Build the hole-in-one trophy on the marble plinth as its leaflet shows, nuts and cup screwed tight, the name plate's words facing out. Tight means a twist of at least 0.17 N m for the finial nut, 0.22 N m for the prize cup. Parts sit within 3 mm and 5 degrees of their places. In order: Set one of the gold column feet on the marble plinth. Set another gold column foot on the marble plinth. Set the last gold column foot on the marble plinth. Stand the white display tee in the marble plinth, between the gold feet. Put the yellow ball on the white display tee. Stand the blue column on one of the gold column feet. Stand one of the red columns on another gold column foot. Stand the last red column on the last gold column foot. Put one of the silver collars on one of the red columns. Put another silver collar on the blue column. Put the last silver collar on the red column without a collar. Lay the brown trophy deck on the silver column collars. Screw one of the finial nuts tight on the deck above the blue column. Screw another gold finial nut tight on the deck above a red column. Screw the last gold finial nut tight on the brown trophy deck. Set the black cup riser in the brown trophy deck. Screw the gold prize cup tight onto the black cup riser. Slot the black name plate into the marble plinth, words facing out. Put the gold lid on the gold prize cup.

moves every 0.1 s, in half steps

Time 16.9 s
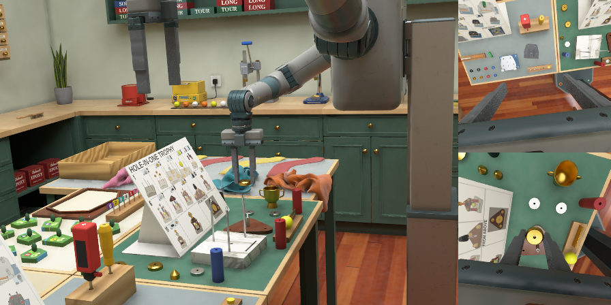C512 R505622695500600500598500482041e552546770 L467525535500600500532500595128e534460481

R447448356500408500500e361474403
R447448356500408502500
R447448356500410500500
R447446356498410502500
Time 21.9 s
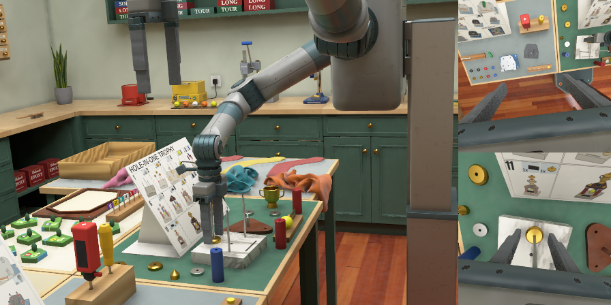C512 R482644634500600500540500592062e513552710 L467525535500600500532500595128e534460481

R493378497500498502500e475440514
R476356487503492507500e465424500
R454354475504488511500
R419384456509478520500
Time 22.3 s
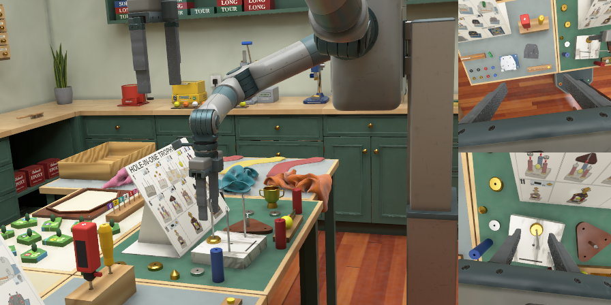C512 R479624632497600501537500593062e508542711 L468525535500600500532500595128e534460481

R387420438511472528500
R365468428511466537500
R358506423509464538500
R367550428507466538500
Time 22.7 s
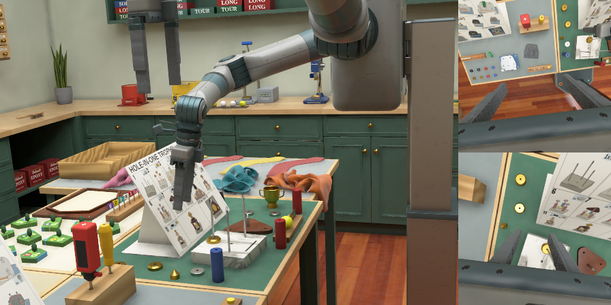C512 R460616622480598504521500598062e503533697 L467525534500600500532500595128e534460481

R383582438504470533500
R415610454503478527500
R444618471500484520500
R472602485
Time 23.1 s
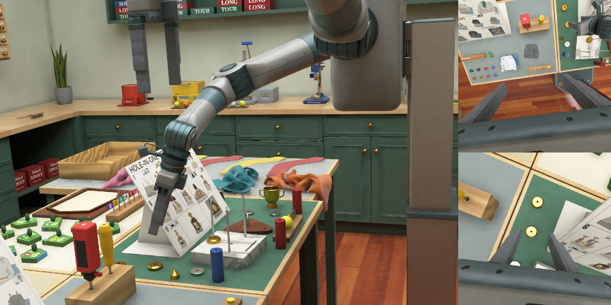C512 R444630613466594503508499600062e504540683 L467525535500600500532500595128e534460481

R489576494
R498544500
hold
hold
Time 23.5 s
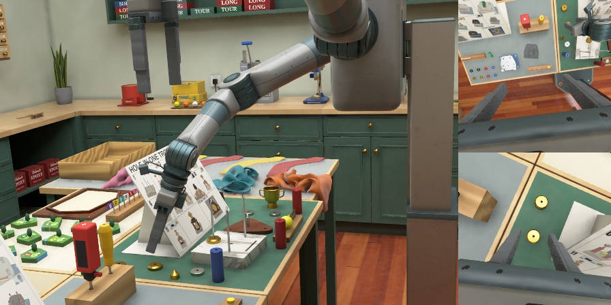C512 R442640612463593502506500600062e507546679 L468525535500600500532500595128e534460481

hold
hold
hold
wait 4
R504514501
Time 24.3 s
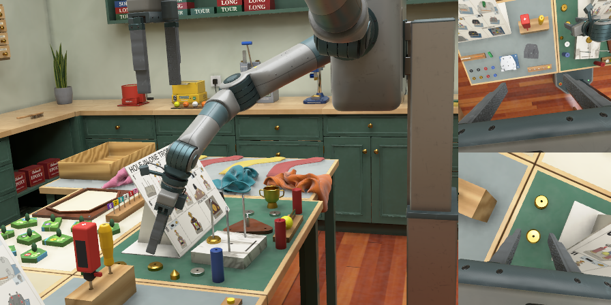C512 R442641612463593502506500600062e507546679 L468525535500600500532500595128e534460481

R504534501
R504558501
R504568501
R504562499
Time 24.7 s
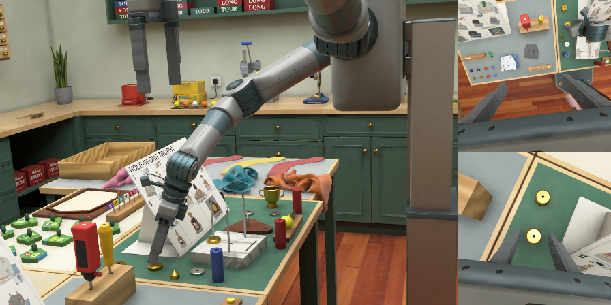C512 R442650612463593502506500600062e509550676 L467525535500600500532500595128e534460481

R504544501
R504524501
hold
hold
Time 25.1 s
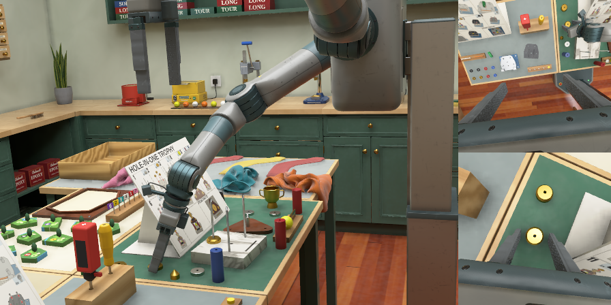C512 R442654612463593502506500600062e511554673 L468525535500600500532500595128e534460481

hold
hold
R502498502500500500460
R502498502500500500460
R504498503500500500460
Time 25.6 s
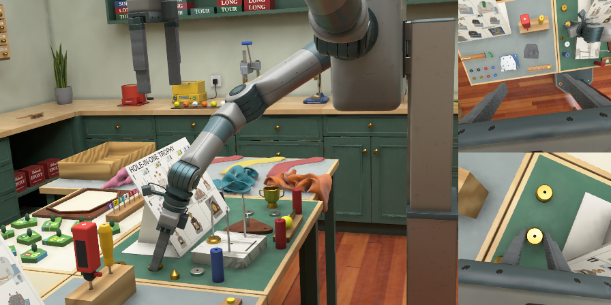C512 R442654612463593502506500600040e511554673 L468525535500600500532500595128e534460481

R504498501500500500490
R504486501500500500490
R504464501500500500490
R507428503
R517386507e468444553
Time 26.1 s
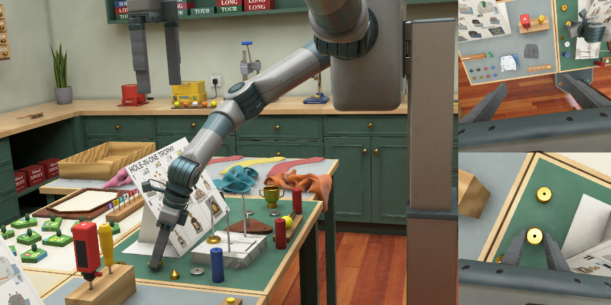C512 R442650612463593502506500600040e510551675 L467525534500600500532500595128e534460481

R536358517500502500500
R558344525
R584352538500504500500
R607368548502506498500
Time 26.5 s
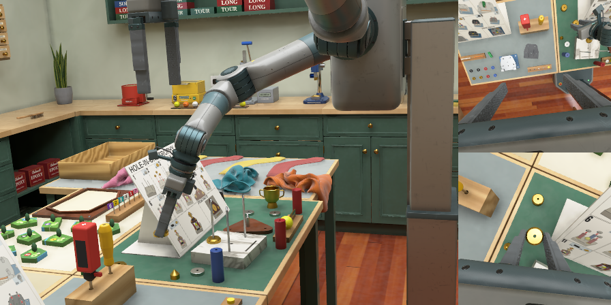C512 R449628615462593502506501600040e504539690 L467525535500600500532500595128e534460481

R628388556502506498500
R641404561502506498500
R649416564500506498500e503470580
R652422567500506498500
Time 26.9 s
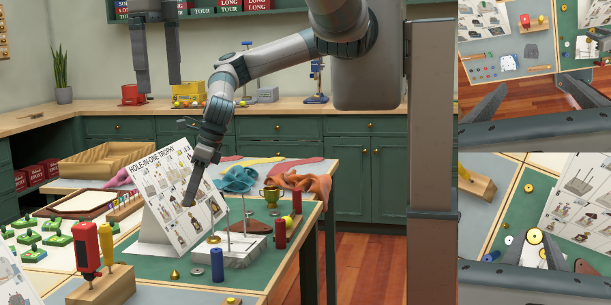C512 R470612623462592503510500600040e503531704 L468525535500600500532500595128e534460481

R654428567500506498500
R656434568502506498500
R645464564502506498500
R624512554502506498500
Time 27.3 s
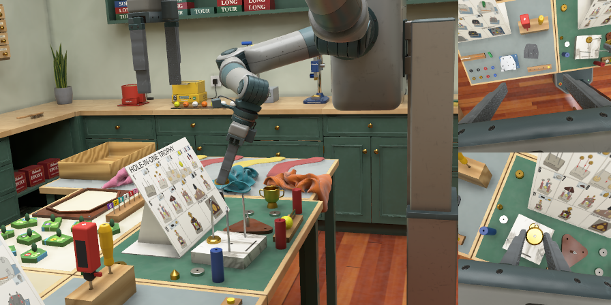C512 R493601634462593504512501599040e504528714 L468525535500600500532500595128e534460481

R592550540
R556564525
R528552513500502498500
hold
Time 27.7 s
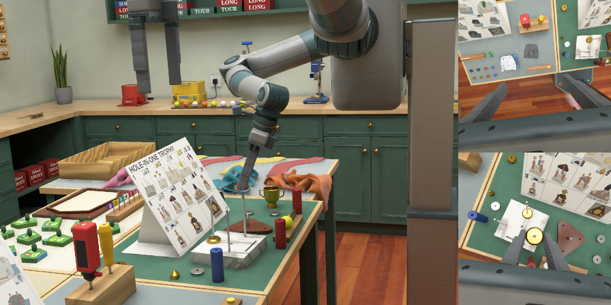C512 R504609639463593506514500599040e507535716 L468525535500600500532500595128e534460481

R506512501
hold
hold
hold
R502500502
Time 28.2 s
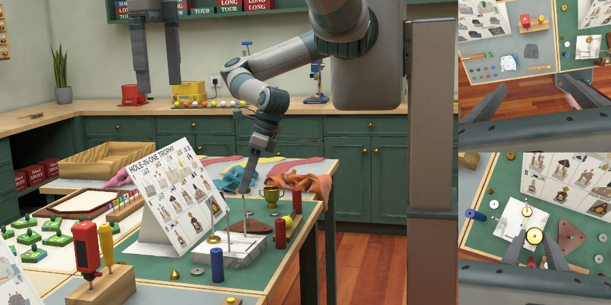C512 R505611639464593506515500599040e507537716 L468525535500600500532500595128e534460481

R502504502
R502508502
R502510502
R502510500
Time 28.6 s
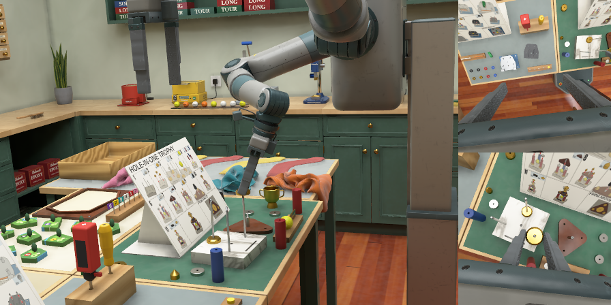C512 R505613639464593506515500599040e508537716 L467525535500600500532500595128e534460481

R502510500
R502510500
hold
hold
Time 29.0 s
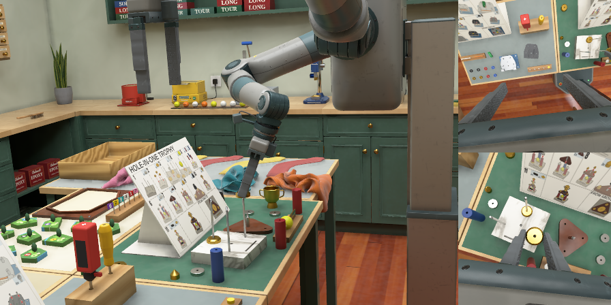C512 R504614639463593506515500599040e508538716 L468525535500600500532500595128e534460481

hold
hold
R504514501
R504534501
R504566501
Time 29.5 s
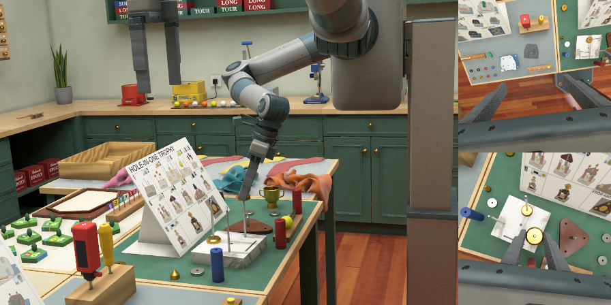C512 R505617639464593506515500599040e508539716 L468525535500600500532500595128e534460481

R504592503
R502608502
R504614503e531570496
R504604503
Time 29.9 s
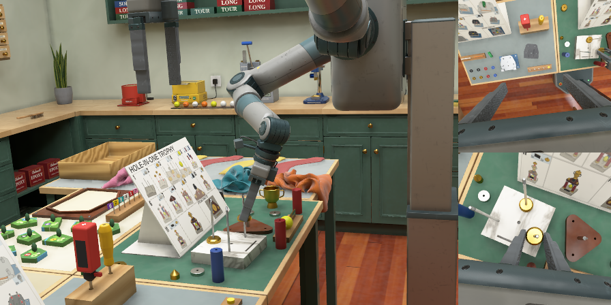C512 R504634639464593506515499599040e512548715 L467525535500600500532500595128e534460481

R504588503
R502564502
R502544500
hold
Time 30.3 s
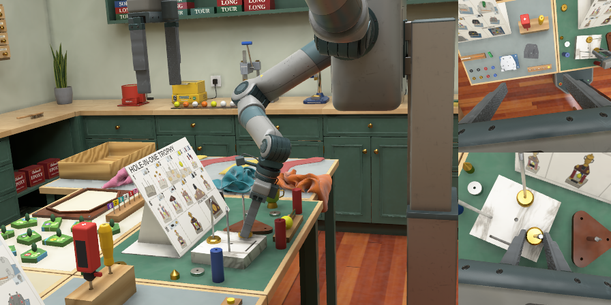C512 R504645639463593506515500599040e516555715 L468525535500600500532500595128e534460481

R504510501
hold
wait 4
L504500501
L502502498502498500500
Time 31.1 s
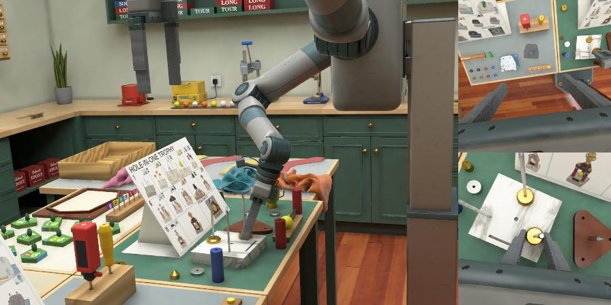C512 R505646639463593505515500599040e516556715 L467525535500600500532500595128e534460481

L501508494504496501500
L500512490506492499500
L500520488506490499500
L498524487508488499500
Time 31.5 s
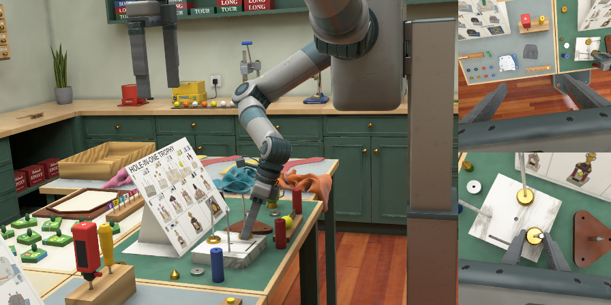C512 R505646639463593505515500599040e516556715 L467527533500600503529497596128e534463480

L496532487510488500500
L494538487513488498500
L492546490515486497500e496566479
L491552494515486497500e491574480
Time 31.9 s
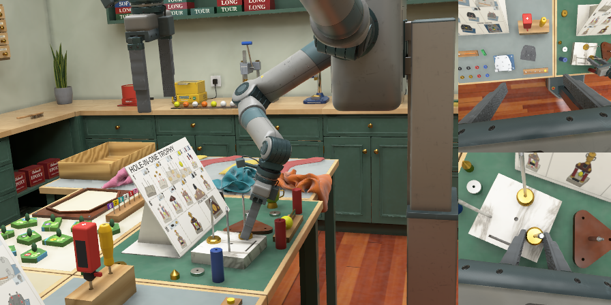C512 R505646639463593505515500599040e516556715 L466533531501600509523491597128e535471476

L488558500515486497500e485586481
L487562506515486495500e483588485
L483568515515488495500e474598489
L481572525516488493500e469600494
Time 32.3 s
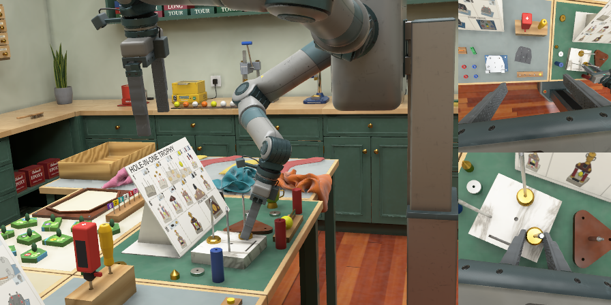C512 R505646639463593505515500599040e516556715 L463543531503598518515481597128e533484474

L477576536516490493500e457602502
L473576548516492493500e447600511
L470576562514496492500e440602517
L466572573514498492500e432596526
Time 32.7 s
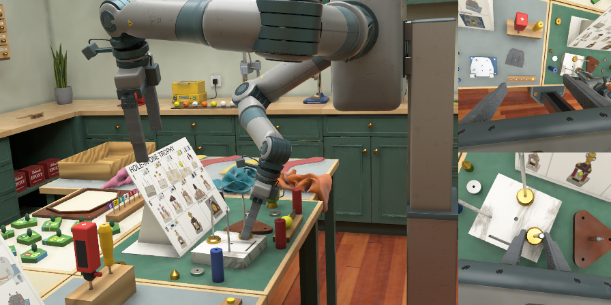C512 R505646639463593505515500599040e516556715 L459555537506596527509472596128e527499474

L466570583512500492500e426590535
L464564593507502493500e419574544
L463558601505506493500e413568553
L462550607503508494500e407552560
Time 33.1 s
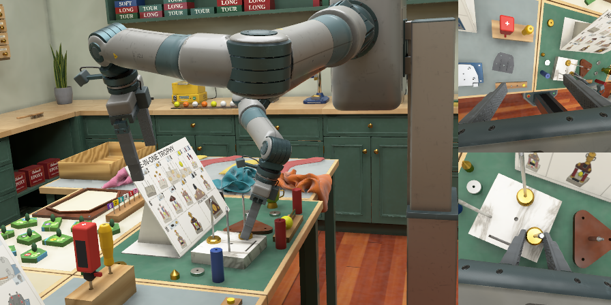C512 R505646639463593505515500599040e516556715 L453567551511594532508467594128e515512480

L461542611501510496500e406542566
L463534611496510499500e408530570
L463526611494510501500e406518576
L465518610491512502500e408506580
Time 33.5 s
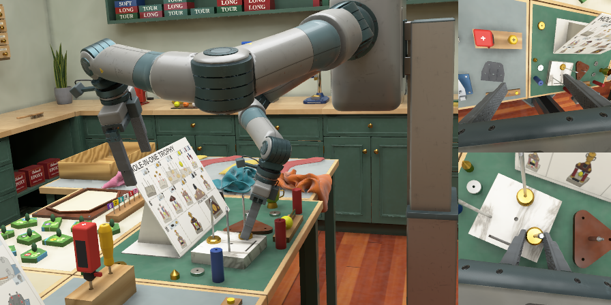C512 R505646639463593505515500599040e516556715 L446573568515594531513467594128e500518491

L464512605489512504500e409496585
L465504599487512506500e413486587
L467498591484512507500e421476583
L468492584484512509500e428468582
